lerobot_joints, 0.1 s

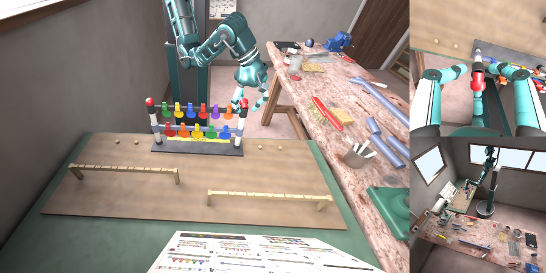R joints -47 19 112 23 -96 152, 338 337 235, 1 0 -100, -9 -100 0, 48, tips 0 -33 152, 28 16 152, -28 16 152. Torso joints 781. Base. Camera 888 318 612, -69 -16 -71, -23 97 1
{"j1.pos": -46.9, "j2.pos": 18.7, "j3.pos": 111.6, "j4.pos": 23.0, "j5.pos": -95.9, "j6.pos": 151.6, "grip.pos": 33, "thumb_x.pos": 0.0, "thumb_y.pos": -33.0, "thumb_z.pos": 152.2, "index_x.pos": 28.1, "index_y.pos": 16.2, "index_z.pos": 152.0, "middle_x.pos": -27.8, "middle_y.pos": 16.0, "middle_z.pos": 152.2, "t1.pos": 781.1, "forward.pos": 0.0, "left.pos": 0.0, "turn_left.pos": 0.0}

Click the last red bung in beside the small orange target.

{"j1.pos": -46.6, "j2.pos": 15.6, "j3.pos": 106.8, "j4.pos": 23.4, "j5.pos": -88.9, "j6.pos": 148.7, "grip.pos": 37, "thumb_x.pos": 0.0, "thumb_y.pos": -35.5, "thumb_z.pos": 152.2, "index_x.pos": 29.8, "index_y.pos": 17.2, "index_z.pos": 151.9, "middle_x.pos": -31.0, "middle_y.pos": 17.6, "middle_z.pos": 152.2, "t1.pos": 781.1, "forward.pos": 0.1, "left.pos": 0.0, "turn_left.pos": 0.0}
